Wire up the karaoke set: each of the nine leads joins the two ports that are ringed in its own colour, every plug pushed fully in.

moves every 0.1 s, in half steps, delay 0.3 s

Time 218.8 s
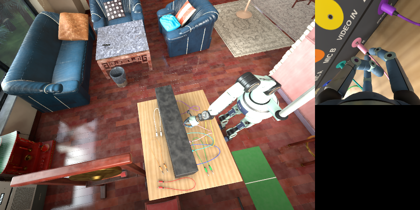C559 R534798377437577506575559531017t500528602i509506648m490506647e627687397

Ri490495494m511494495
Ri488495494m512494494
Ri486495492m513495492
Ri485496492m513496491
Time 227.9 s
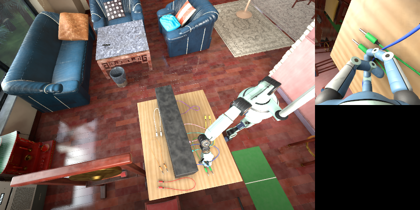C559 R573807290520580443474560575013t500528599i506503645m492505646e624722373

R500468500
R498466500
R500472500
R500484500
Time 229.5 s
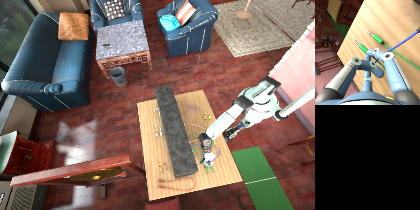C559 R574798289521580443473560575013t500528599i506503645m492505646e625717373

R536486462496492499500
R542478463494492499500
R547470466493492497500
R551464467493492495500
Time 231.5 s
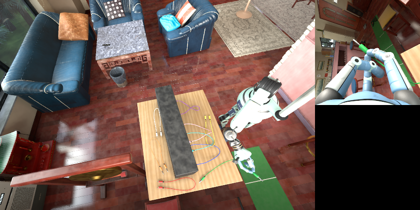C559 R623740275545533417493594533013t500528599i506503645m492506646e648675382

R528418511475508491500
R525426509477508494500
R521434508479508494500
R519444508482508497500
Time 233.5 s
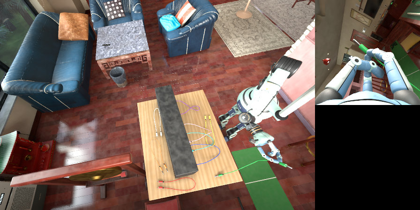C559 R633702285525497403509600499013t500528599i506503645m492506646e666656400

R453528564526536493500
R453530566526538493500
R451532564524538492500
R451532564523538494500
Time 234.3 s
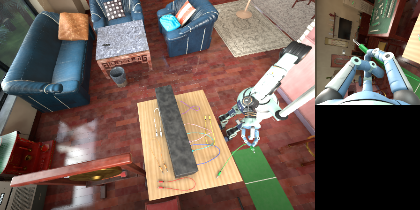C559 R613715311476529407525594523013t500528600i506503645m492506646e681649418

R448542557522534490500
R447546553522534490500
R446550549523534488500
R447556545523532488500
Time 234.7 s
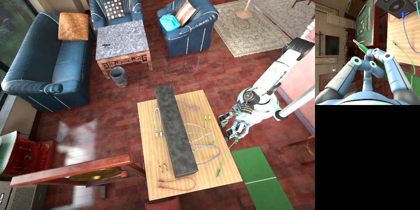C559 R601723325456545422538588529013t500528599i506503645m492506646e684648420

R448560541521530488500
R446564539521530488500
R444566536523528488500
R445570534523528486500
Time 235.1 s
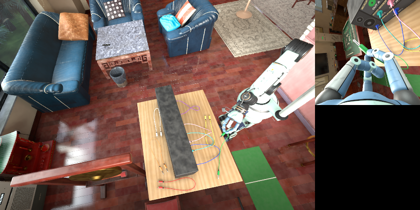C559 R589736337444560443553579532013t500528599i506503645m492506646e678649416

R445570534523528486500
R445566530520526490500
R445560524518524493500
R446554518515522495500
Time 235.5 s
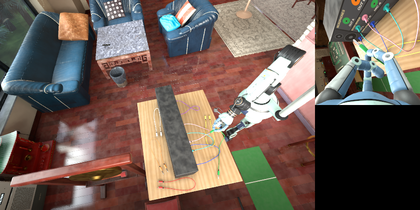C559 R577751346441574467568567530013t500528599i506503645m492506646e667654408

R447550512513520494500
R446546506509516496500
R447540502506514499500
R452532497504512501500
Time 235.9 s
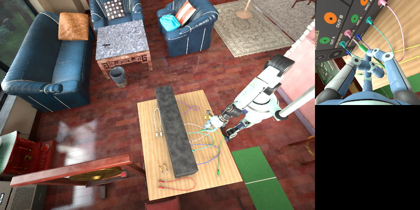C559 R565765351442581487577559526013t500528599i506503645m492506646e654663399

R459524492504508503500
R467518494502504502500
R472514495500504502500
R478512496
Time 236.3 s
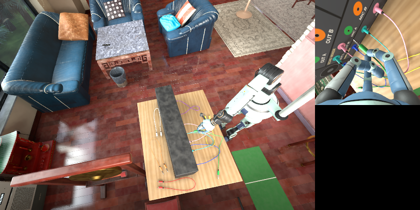C559 R554773352443582496580557520013t500528600i506503645m492506646e645671394

R485508495502502502500
hold
hold
hold
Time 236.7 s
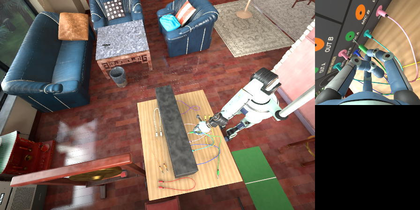C559 R548776351442581498580557518013t500528599i506503645m492506646e641675391

R500500500
R498500500
R492500499500498498500
R486500497
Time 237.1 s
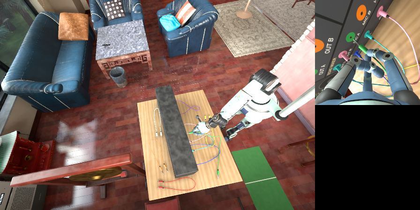C559 R548776351441581499579558518013t500528599i506503645m492506646e641675391

R484502497
R486500497
R486500497
R484500497
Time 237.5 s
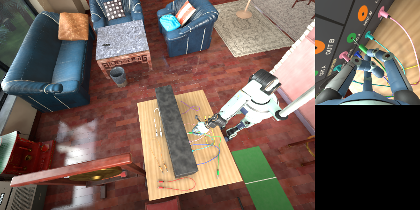C559 R546776350442582499580557519013t500528599i506503645m492506646e640677391

R488500500
R494500499
hold
R500500500
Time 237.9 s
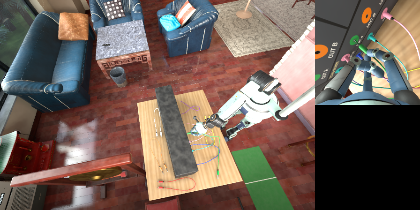C559 R543776349442582499580557519013t500528599i506503645m492506646e638678391

hold
hold
R492500499500498500500t500500502
R484500497500498502500
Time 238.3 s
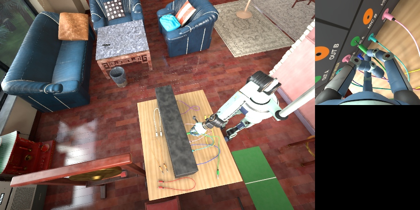C559 R542776349442581499580557519013t500528600i506503645m492506646e638678391

R476498496500498502500
R471496494500498502500t500500501i484495490m519493488
R465496493i484491490m519489488
R461498491497498504500i484491490m519489489
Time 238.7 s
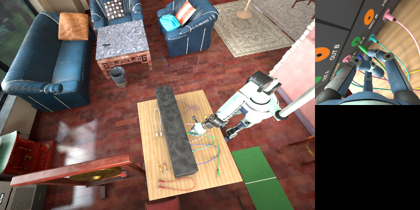C559 R541776349442581498579557520017t500528601i505507645m491510647e637679390

R459502490497498504500
R459504490
hold
hold
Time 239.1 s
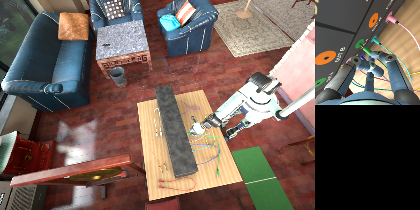C559 R538774349442582497580557521030t500528602i505518646m491521648e636681390

hold
hold
hold
Ri504500502m508495495
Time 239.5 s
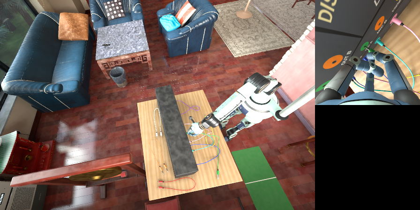C559 R534775347442582497579557521017t500528602i494501638m495514647e634683390

Ri521506511m492507500
Rm491508499
Ri519508509m491509498
Ri510505504m493508498
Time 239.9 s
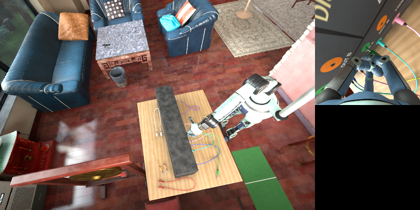C559 R534775347441581496579558520017t500528602i491500636m495512646e634683390

Ri508504502m498504499
Ri503501500m503498501
Rm504491502
Ri499500500m503489502
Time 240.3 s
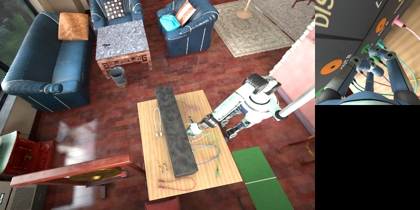C559 R533775348441581497579558520030t500528602i512507647m485521644e634683390

Ri499500500m502488501
Rm502492500
Rm501497500
R502500500m499500500
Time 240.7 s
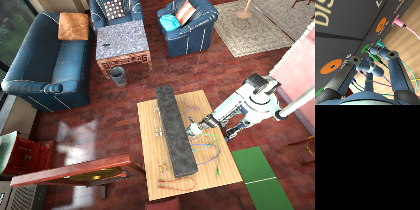C559 R533775348441581497579558520026t500528602i514508647m487513646e634683390

R512498502
R524496504m499500500
R533496506
R537496507
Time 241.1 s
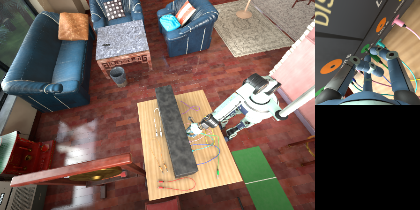C559 R534775348441581497579558520023t500528602i514508647m488508647e635682390

R535498507
R528498505
R518500503
hold
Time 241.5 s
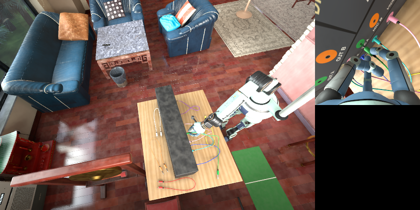C559 R541774349441580496578559521023t500528602i514508647m487508647e639677391

R502500500
hold
hold
hold
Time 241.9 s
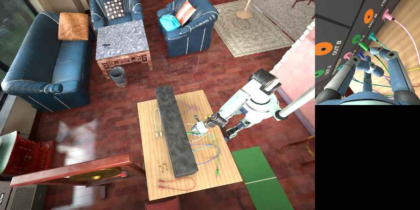C559 R544774350441581497578559521023t500528602i514508647m487508647e641676392

R496514501
R491524502
R491522502
R494514501
hold
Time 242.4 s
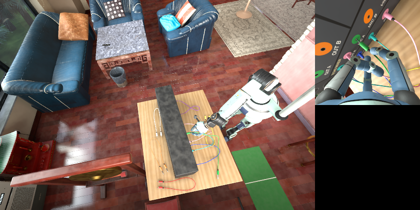C559 R544776350441581497579558520023t500528602i514508647m487508647e639677391

R500502500
hold
hold
Ri493496500m506496500
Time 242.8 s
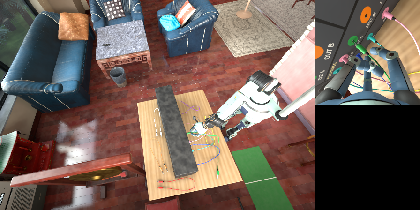C559 R543778350441581497579558521023t500528602i514508647m487508647e638678391

hold
hold
Ri496498499m504498499
Ri494497498m506497498
Ri492496497m509496497
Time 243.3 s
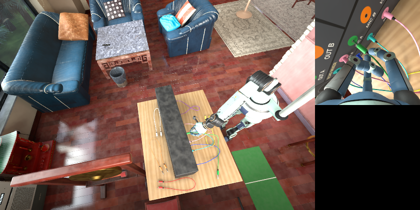C559 R543778350441581497579558521017t500528602i509505647m490505647e638678391

Ri491495496m511495496
Ri489495495m512495495
Ri487495493m513495493
Ri485496492m514495492
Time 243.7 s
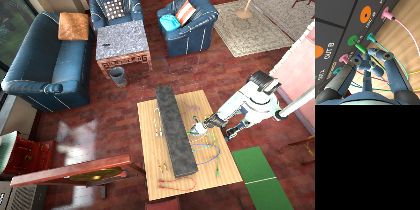C559 R543778350441581497579558521016t500528602i509504648m491504648e638678391

hold
hold
R488500498
R478498496
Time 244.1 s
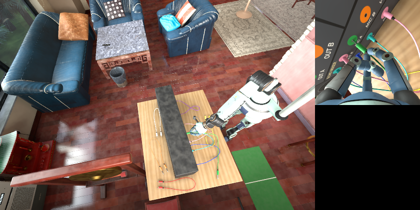C559 R543778350441581497579558521015t500528602i509503648m492503648e638678391

R473496493i498501499m501501499
R467496492i496498497m503499497
R469500494i495497496m504497496
R472498495i493493494m507493494
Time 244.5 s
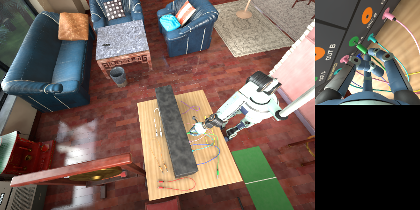C559 R541777349441581497579558521016t500528602i509506648m491505648e637680391

R472500495i491487493m509486493
R474500495i490481492m512479492
hold
hold
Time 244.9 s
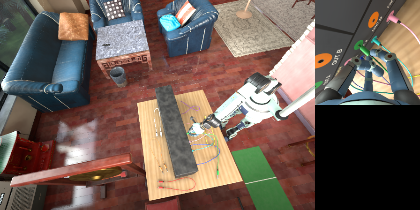C559 R537777349442581497579557521022t500528602i509511647m490512647e635682390

R486498497
hold
hold
R482498497
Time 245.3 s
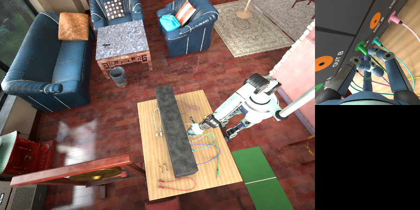C559 R536777348442581497579557521016t500528602i509504647m491505648e635683390

R480498496
hold
R480498498
hold
hold
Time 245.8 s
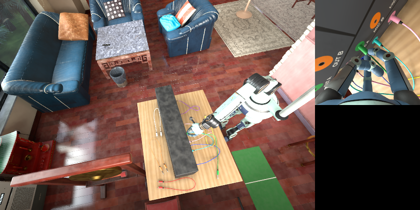C559 R536777348442581497579557521017t500528602i509505647m491506648e635683390

Ri505503500m497502500
R480498496i508505500m496502500
Ri511504500m495501500
Ri508501499m496494499
Ri501498500m501492499
Ri495497500m505492498
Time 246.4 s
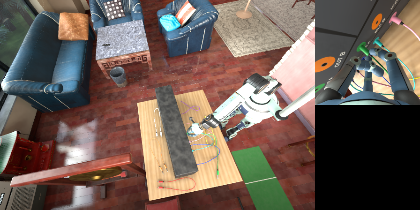C559 R535777348441581497579558521025t500528602i514509647m487511649e634683390

Ri493497500m506497499
Rm510501499
Rm512505499
Ri497499500m513507498
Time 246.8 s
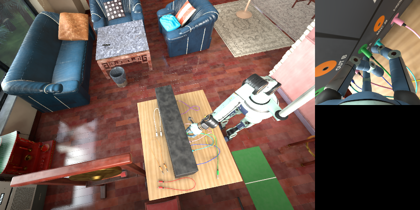C559 R534777348441581497579558520024t500528602i516508647m486503648e634684390

Ri495499500m514508496
Ri492498498m514509494
R499502504502500498500i490497497m512509494
R505502507504500491500i488496495m510509494
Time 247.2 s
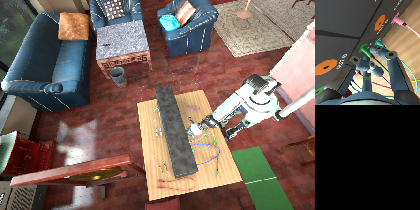C559 R534777347441581496578559520022t500528602i515507648m489506649e634683390

R513502508504502480500i487495494m510506494
R525500509506502467500
R535498507508500455500i502503500m497487501
R544498506511500443500i508506502m494480501
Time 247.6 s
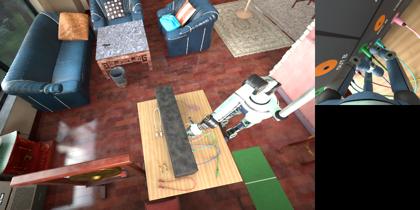C559 R534777348445583498581554521023t500528602i512505648m490515648e633684390

R552498506512500435500i512507503m497493501
R548500507508498445500i505503501m500502499
R539502507505498462500i500499500m500507499
R529500508504500480500
